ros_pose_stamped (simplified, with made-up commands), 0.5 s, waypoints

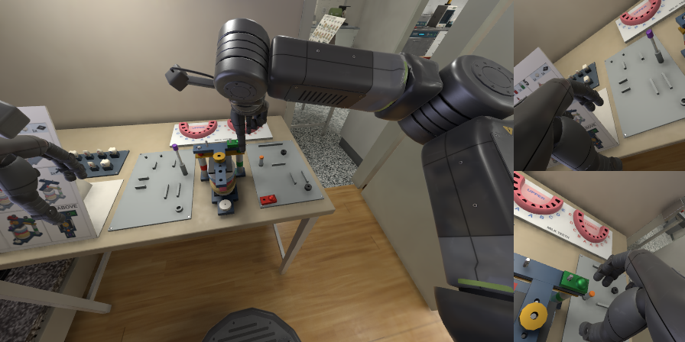R 530 -66 994, 3 -2 -100, 97 -25 3, 58, tips 15 10 125, 24 83 125, 6 84 126, -10 41 66, -21 39 59. L 394 248 1013, 1 0 -100, -99 -17 -1, 74, tips 15 -2 124, 24 -91 126, 7 -92 125, -10 -40 66, -21 -39 59. Base. Camera 170 -16 1251, 67 -16 -72, -20 -98 4
right_pose: {position: {x: 0.5302, y: -0.0663, z: 0.9936}, orientation: {x: 0.791, y: 0.611, z: 0.005, w: 0.017}}
right_gripper: {position: 0.0584}
right_thumb: {thumb_x: 0.0149, thumb_y: 0.0100, thumb_z: 0.1246}
right_index: {index_x: 0.0241, index_y: 0.0833, index_z: 0.1254}
right_middle: {middle_x: 0.0065, middle_y: 0.0836, middle_z: 0.1256}
right_ring: {ring_x: -0.0097, ring_y: 0.0407, ring_z: 0.0663}
right_little: {little_x: -0.0213, little_y: 0.0394, little_z: 0.0594}
left_pose: {position: {x: 0.3937, y: 0.2483, z: 1.0126}, orientation: {x: -0.765, y: 0.644, z: -0.002, w: 0.002}}
left_gripper: {position: 0.0744}
left_thumb: {thumb_x: 0.0152, thumb_y: -0.0020, thumb_z: 0.1245}
left_index: {index_x: 0.0239, index_y: -0.0913, index_z: 0.1256}
left_middle: {middle_x: 0.0067, middle_y: -0.0916, middle_z: 0.1254}
left_ring: {ring_x: -0.0096, ring_y: -0.0400, ring_z: 0.0661}
left_little: {little_x: -0.0212, little_y: -0.0391, little_z: 0.0592}
base: {forward: 0.0000, left: 0.0000, turn_left: 0.000}

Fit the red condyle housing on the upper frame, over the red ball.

right_pose: {position: {x: 0.4755, y: -0.1005, z: 0.9564}, orientation: {x: 0.934, y: 0.356, z: 0.000, w: 0.013}}
right_gripper: {position: 0.0585}
right_thumb: {thumb_x: 0.0150, thumb_y: 0.0101, thumb_z: 0.1245}
right_index: {index_x: 0.0241, index_y: 0.0835, index_z: 0.1255}
right_middle: {middle_x: 0.0065, middle_y: 0.0838, middle_z: 0.1256}
right_ring: {ring_x: -0.0097, ring_y: 0.0407, ring_z: 0.0665}
right_little: {little_x: -0.0211, little_y: 0.0394, little_z: 0.0594}
left_pose: {position: {x: 0.3936, y: 0.2483, z: 1.0128}, orientation: {x: -0.765, y: 0.644, z: -0.002, w: 0.003}}
left_gripper: {position: 0.0747}
left_thumb: {thumb_x: 0.0152, thumb_y: -0.0016, thumb_z: 0.1245}
left_index: {index_x: 0.0239, index_y: -0.0914, index_z: 0.1255}
left_middle: {middle_x: 0.0067, middle_y: -0.0918, middle_z: 0.1254}
left_ring: {ring_x: -0.0097, ring_y: -0.0400, ring_z: 0.0662}
left_little: {little_x: -0.0210, little_y: -0.0391, little_z: 0.0592}
base: {forward: 0.0001, left: -0.0001, turn_left: 0.000}
